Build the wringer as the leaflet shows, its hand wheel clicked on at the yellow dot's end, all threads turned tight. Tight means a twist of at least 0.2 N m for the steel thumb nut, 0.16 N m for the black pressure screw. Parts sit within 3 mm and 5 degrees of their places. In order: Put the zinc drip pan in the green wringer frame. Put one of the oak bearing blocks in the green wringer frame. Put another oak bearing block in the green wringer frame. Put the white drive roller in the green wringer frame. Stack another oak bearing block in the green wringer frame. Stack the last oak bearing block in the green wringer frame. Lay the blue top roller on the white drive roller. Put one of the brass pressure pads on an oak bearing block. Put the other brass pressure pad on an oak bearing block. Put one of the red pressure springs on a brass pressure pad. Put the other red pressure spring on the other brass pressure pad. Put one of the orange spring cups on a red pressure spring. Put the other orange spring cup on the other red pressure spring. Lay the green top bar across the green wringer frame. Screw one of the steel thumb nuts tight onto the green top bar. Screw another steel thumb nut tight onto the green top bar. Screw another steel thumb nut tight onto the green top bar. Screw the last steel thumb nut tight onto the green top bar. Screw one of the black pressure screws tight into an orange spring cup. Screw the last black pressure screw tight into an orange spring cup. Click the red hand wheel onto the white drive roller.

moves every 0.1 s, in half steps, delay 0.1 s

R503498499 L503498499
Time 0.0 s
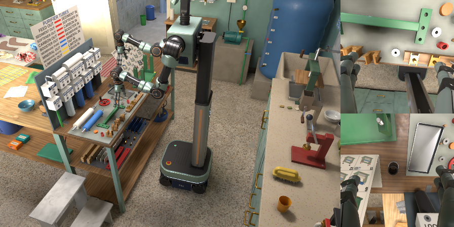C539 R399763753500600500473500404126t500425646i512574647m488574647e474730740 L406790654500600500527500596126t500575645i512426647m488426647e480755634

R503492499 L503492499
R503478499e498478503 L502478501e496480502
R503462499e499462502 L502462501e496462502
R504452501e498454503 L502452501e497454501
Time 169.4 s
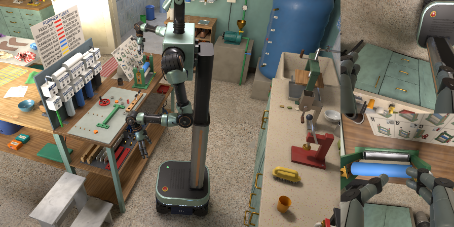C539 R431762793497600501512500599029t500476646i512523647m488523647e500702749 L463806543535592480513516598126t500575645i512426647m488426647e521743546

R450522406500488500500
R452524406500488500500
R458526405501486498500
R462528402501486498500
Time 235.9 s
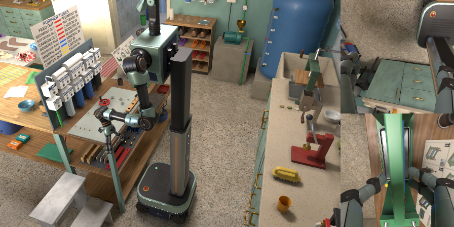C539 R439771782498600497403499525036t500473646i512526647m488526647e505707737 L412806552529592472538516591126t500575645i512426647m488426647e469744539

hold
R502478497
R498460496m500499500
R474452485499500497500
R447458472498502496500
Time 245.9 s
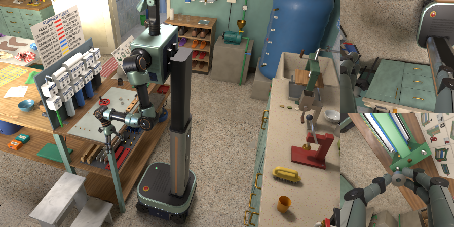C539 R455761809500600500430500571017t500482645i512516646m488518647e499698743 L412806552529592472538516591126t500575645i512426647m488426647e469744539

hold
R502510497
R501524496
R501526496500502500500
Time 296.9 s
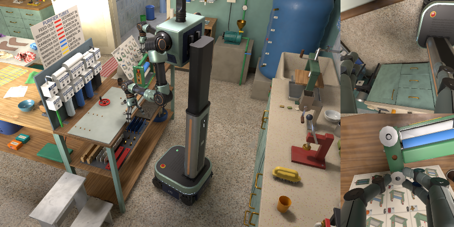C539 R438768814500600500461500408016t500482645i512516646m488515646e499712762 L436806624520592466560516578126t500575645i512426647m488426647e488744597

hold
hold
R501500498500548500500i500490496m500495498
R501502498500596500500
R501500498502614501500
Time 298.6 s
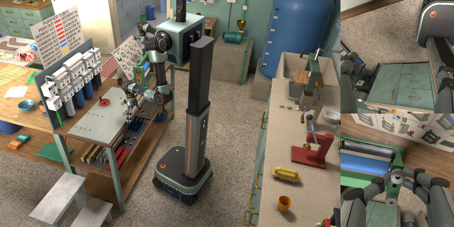C539 R438767813499600500511500599019t500481646i512517647m488517647e499713761 L436806624520592466560516578126t500575645i512426647m488426647e488744597

R499498497500616500500t500504499
R501498498500618500500t500502499m500497499
R501498498499616502500t500504498i500497499m500495498
R501498498499616502500t500507497i500494498m500492497
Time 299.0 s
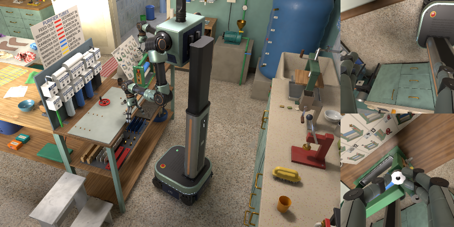C539 R438767814500600500583500556018t500482645i512516646m488518647e499712762 L436806624520592466560516578126t500575645i512426647m488426647e488744597

R501500498500616500500t500509497i500493498m500490497
R499498497500616500500m500490497
R499498497500608500500i500493498
R501500498500570500500m500490497
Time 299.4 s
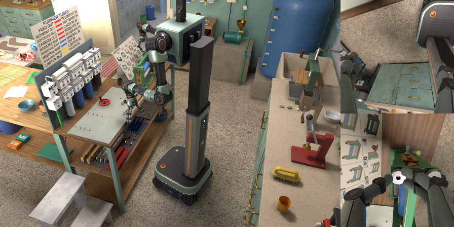C539 R438766814500600500597501474014t500484644i512515646m488517647e499712762 L437806624520592466560516578126t500575645i512426647m488426647e488744597

R499500497500526500500t500502499i500496498m500494498
Rt500501500i500497499m500496499
R498500499500500500500m500495499
hold
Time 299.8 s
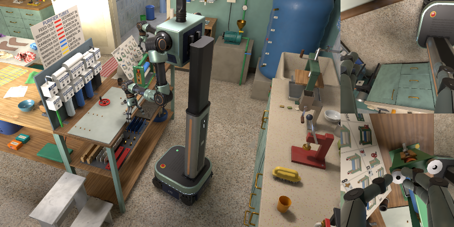C539 R438766814500600500589500454015t500484644i512515646m488517647e499712762 L437806624520592466560516578126t500575645i512426647m488426647e488744597

hold
R499494497500452500500i500498499m500496498
R499490497500404500500t500501500i500499500m500498500
R499488497502386501500t500499500i500501500m500501500
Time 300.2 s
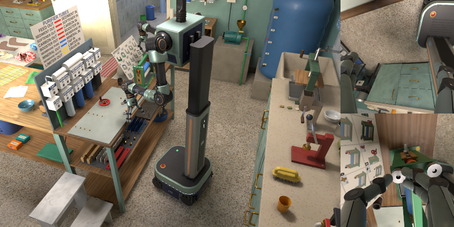C539 R438766814500600500597500476014t500484645i512515646m488516646e498711762 L436806624520592466560516578126t500575645i512426647m488426647e488744597

R501490496502386501500t500497500i500503500m500504501
R503492495500384500500i500503500m500504500
R505496496500386500500t500498500m500503500
R506498499500388500500t500498500i500502500
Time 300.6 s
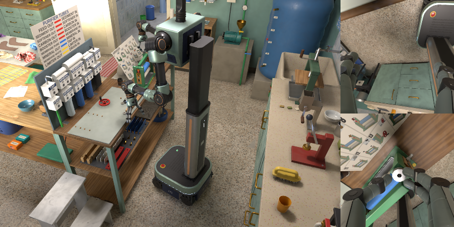C539 R438764813500600500582500558019t500482645i512517646m488519647e499712762 L436806624520592466560516578126t500575645i512426647m488426647e488744597

R506498499500388500500t500498501i500502500
R504496498500386500500
R504498498500384500500
R504498498502384501500t500499500
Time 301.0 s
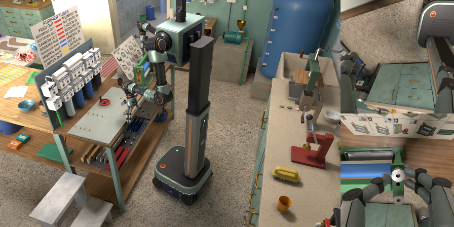C539 R438764813500600500511500599023t500480645i512519646m488520647e499712762 L436806624520592466560516578126t500575645i512426647m488426647e488744597

R506498499502386501500
R506498499501388498500
R506498499501384498500
R503498499500384500500t500501500i500499500m500499500
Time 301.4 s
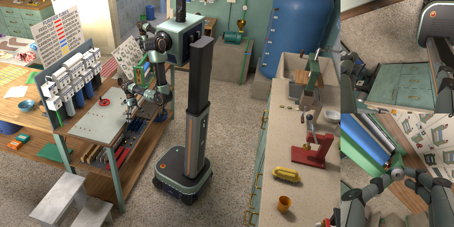C539 R439764813500600500433499574024t500479645i512520646m488520647e500713762 L436806624520592466560516578126t500575645i512426647m488426647e488744597

R503498499500384500500t500510497i500492498m500492498
R502498501500386500500t500502500i500499500m500498500
R502498501500386500500t500512496i500491497m500490497
R502498501500386500500t500499501i500501500m500500501
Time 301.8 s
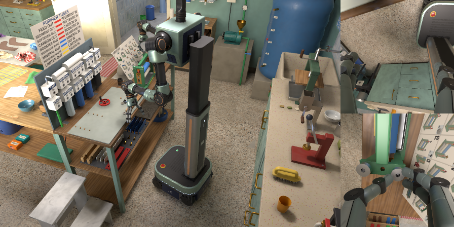C539 R439765814500600500400500497015t500484644i512516646m488516646e500713762 L436806624520592466560516578126t500575645i512426647m488426647e488744597

R503496499502386501500t500509497i500493498m500492498
R501496498502384501500t500495503i500503502m500503502
R500498500501386498500t500495502m500503501
R500498500501386498500
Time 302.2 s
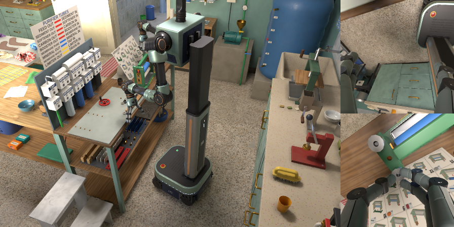C539 R439764814499600500437500423008t500488644i512513645m488513646e500712762 L436806624520592466560516578126t500575645i512426647m488426647e488744597

R498500499500384500500
R499504497500388500500
R501506498502386501500
R501508498502388501500
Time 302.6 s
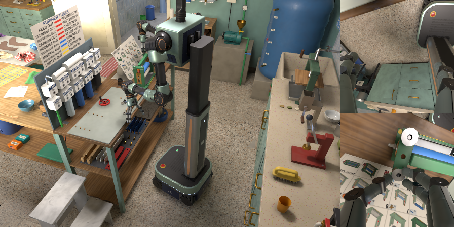C539 R438765814500600500517500401016t500483645i512516647m488516647e499711762 L436806624520592466560516578126t500575645i512426647m488426647e488744597

R501506498500452500500
R503504499500546500500
R504504501500600500500
R504502501500614500500
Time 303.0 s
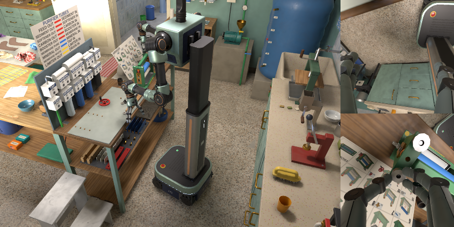C539 R438766814500600500526500403017t500483645i512516646m488516647e499711762 L436806624520592466560516578126t500575645i512426647m488426647e488743597

R503502499499616502500
R504502498499618502500
R504502498500618500500
R504502498500620500500
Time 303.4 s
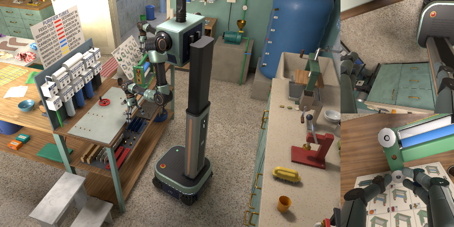C539 R439766814499600500445500417017t500482645i512516646m488517647e499712762 L436806624520592466560516578126t500575645i512426647m488426647e488744597

R504502498500616500500
R504502498500620500500m500499500
R502502497500618500500t500501500
R502502497499618502500
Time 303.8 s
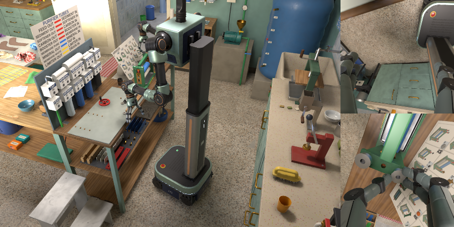C539 R439766814500600501401500486017t500482646i512516646m488517647e500713762 L436806624520592466560516578126t500575645i512426647m488426647e488744597

R502502497499618502500
R502502497498616499500
R502500497498618499500
R501500498500618500500
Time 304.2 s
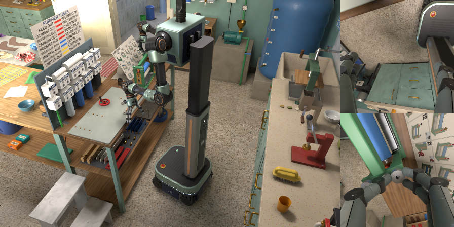C539 R439766813500600500425500566017t500482646i512516646m488516647e500713762 L436806624520592466560516578126t500575645i512426647m488426647e488744597

R501502498500616500500
R499502497500616500500i500501501
R499500497499616502500t500502499
R501500498499616502500
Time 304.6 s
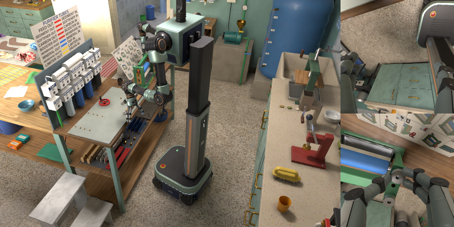C539 R438767813500600500501500600018t500482646i512516647m488517647e499713761 L436806624520592466560516578126t500575645i512426647m488426647e488744597

R501502498500616500500m500498499
R500502500500612500500
R500500500500616500500t500502500
R502500501499616502500i500500499m500497499
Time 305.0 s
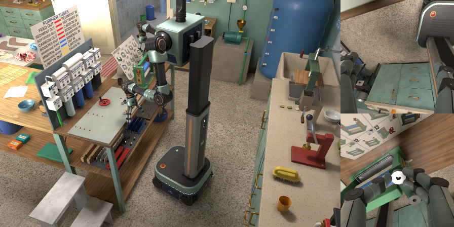C539 R438767813500600501576500565018t500482645i512517647m488517647e499712761 L436806624520592466560516578126t500575645i512426647m488426647e488744597

R500500500499616502500i500499499
R502500501500616500500
R503500499500614500500t500502499
R501500498499592502500m500496499
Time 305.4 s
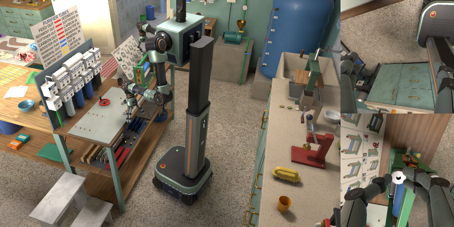C539 R438767814500600501599500485018t500483646i512517647m488517647e499712762 L436806624520592466560516578126t500575645i512426647m488426647e488744597

R501500498499548502500
R501500498500514500500i500498500
hold
hold
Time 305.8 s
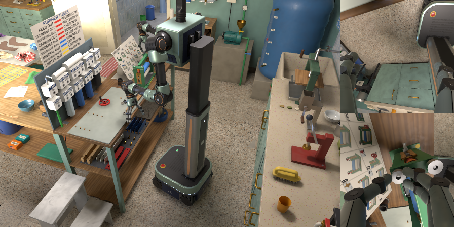C539 R438767814500600500589501454017t500482645i512517647m488517646e499712762 L436806624520592466560516578126t500575645i512426647m488426647e488744597

R499494497500452500500t500498500i500502500m500499500
R499490497500404500500i500503500m500500499
R499488497500386500500t500497500m500501500
R502488497500388500500m500502500
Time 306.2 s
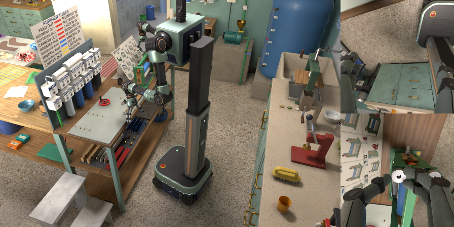C539 R438766814500600500600500497019t500481645i512519647m488517646e499712762 L436806624520592466560516578126t500575645i512426647m488426647e488744597

R502492497500386500500
R505496496502386501500m500502501
R505496496502384501500m500502500
R505498496500384500500
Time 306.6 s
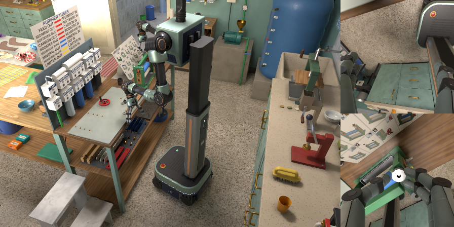C539 R438765813499600500568500573023t500479645i512520647m488519647e499712762 L436806624520592466560516578126t500575645i512426647m488426647e488744597

R504498498500384500500m500501500
R506498499500386500500
R506498499501384498500
R504498498501386498500
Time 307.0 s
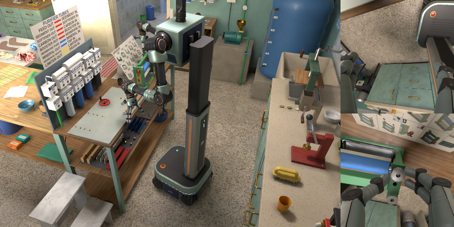C539 R438765813499600500490500599023t500479645i512520647m488520647e500713762 L436806624520592466560516578126t500575645i512426647m488426647e488744597

R504498498500384500500
R504498501500384500500
R504498501500388500500t500501500i500498500m500499500
R503498499500386500500t500510497i500491498m500492498
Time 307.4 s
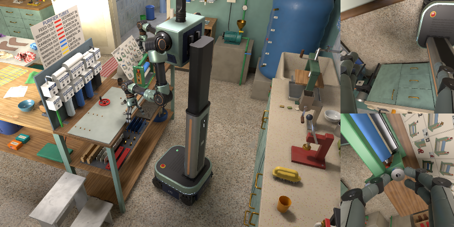C539 R439765813500600500418500557023t500479645i512520647m488520647e500713762 L436806624520592466560516578126t500575645i512426647m488426647e488744597

R502498501500386500500t500502500i500498500m500499500
R502498501502386501500t500511496i500491497m500491497
R502498501502386501500t500500501i500499500m500499500
R503498499500386500500t500498502i500502501m500500501
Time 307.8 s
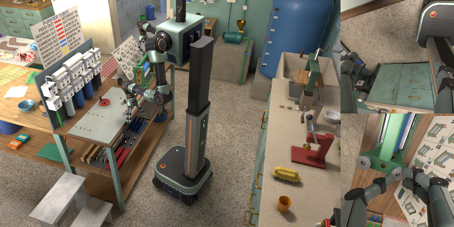C539 R439765814499600500403499475009t500487643i512513645m488514645e500713762 L436806624520592466560516578126t500575645i512426647m488426647e488744597

R500496500501386498500m500503502
R500496500501384498500i500503501
R500498500500388500500t500498500
R501502498500388500500
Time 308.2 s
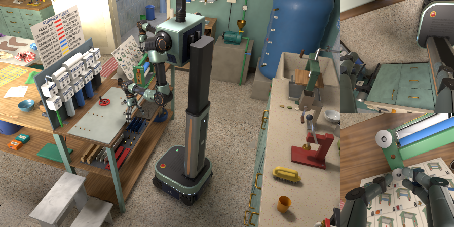C539 R439765814500600500455500410015t500483646i512516647m488516647e499712762 L436806624520592466560516578126t500575645i512426647m488426647e488744597

R499504497502386501500
R499506497502386501500
R499508497500388500500
R503506499500454500500
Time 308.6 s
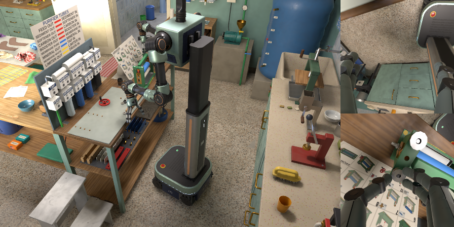C539 R438766814499600500537500407017t500482646i512517647m488516647e499712762 L436806624520592466560516578126t500575645i512426647m488426647e488744597

R503504499500544500500
R504502501500600500500
R504502501500614500500i500499500
R503502499500618500500t500501500
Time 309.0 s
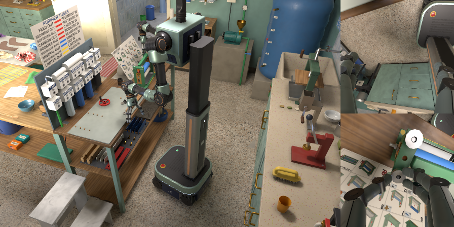C539 R439767814500600500506500400018t500482646i512517647m488517647e499712762 L436806624520592466560516578126t500575645i512426647m488426647e488744597

R503502499500618500500
R504502498500616500500
R504502498500616500500
R503502499499618502500m500499499
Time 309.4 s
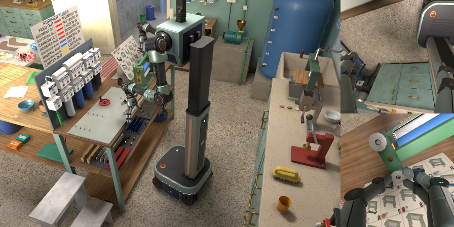C539 R439767814500600500429500430017t500482646i512516647m488517647e499712762 L436806624520592466560516578126t500575645i512426647m488426647e488744597

R504502498499618502500m500498499
R504500498500616500500t500502499
R502502497500616500500
R502502497500618500500
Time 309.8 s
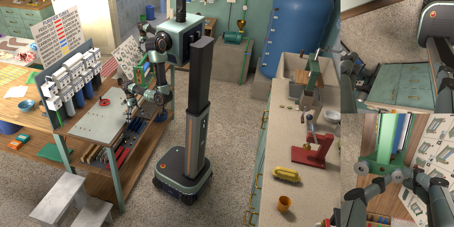C539 R439767813499600500400499508017t500482646i512516646m488517646e500713762 L436806624520592466560516578126t500575645i512426647m488426647e488744597

R502500497500618500500
R501500498500618500500
R501502498500616500500
R501500498500612500500
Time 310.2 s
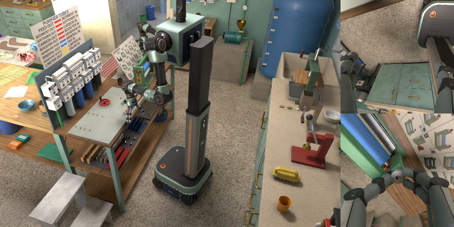C539 R439767813500600501442499581017t500482645i512516646m488517646e500713761 L436806624520592466560516578126t500575645i512426647m488426647e488744597

R501500498499614502500
R501502498499616502500t500503499i500501500m500498500
R501502498500614500500
R501500498498614499500
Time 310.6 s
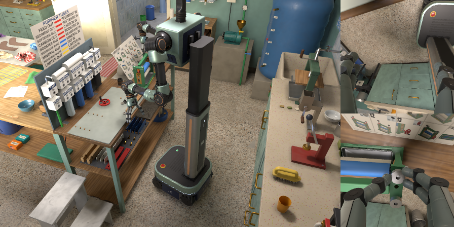C539 R438767813499600501522500597017t500482645i512516646m488517647e500713761 L436806624520592466560516578126t500575645i512426647m488426647e488744597

R500500500499616502500t500503500
R500502500499614502500
R502500501500616500500
R502500501500614500500
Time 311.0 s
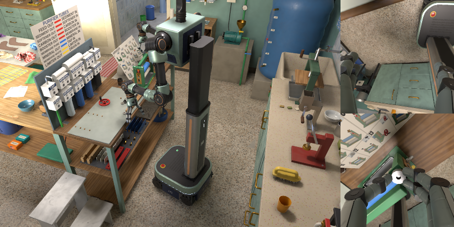C539 R438767813499600500588500547017t500483646i512517646m488517647e499712762 L436806624520592466560516578126t500575645i512426647m488426647e488744597

R502502501500614500500m500497499
R502502501499616502500t500502499i500500501
R502500501499592502500
R503502499500550500500i500499501
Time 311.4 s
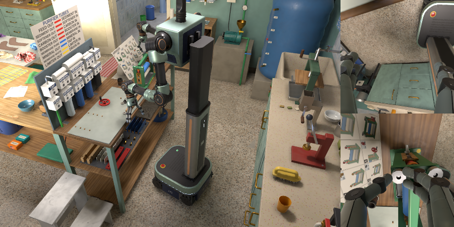C539 R438767814499600500594501466017t500483646i512517647m488517647e499712762 L436806624520592466560516578126t500575645i512426647m488426647e488744597

R501502498500514500500m500496499
Ri500499500
hold
R501498498500478500500t500498499i500503500m500500499
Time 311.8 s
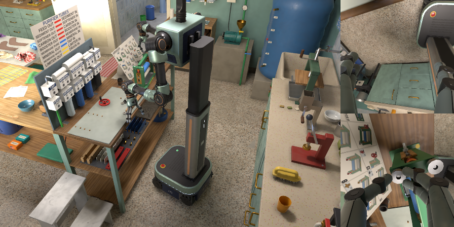C539 R438767814500600500589500454017t500483646i512517647m488517647e499712762 L436806624520592466560516578126t500575645i512426647m488426647e488744597

R501494498500432500500t500497499i500504500m500501499
R499490497500398500500t500497499
R502488497500386500500m500502500
R502488497502384501500t500499501
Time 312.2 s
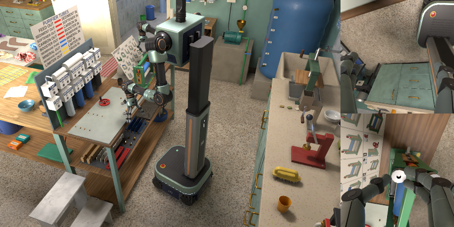C539 R438766814500600500600500505021t500480645i512520647m488518646e499712762 L436806624520592466560516578126t500575645i512426647m488426647e488744597

R505494496502384501500i500500499m500502501
R505496496500384500500
R504498498500386500500
R504498498500386500500
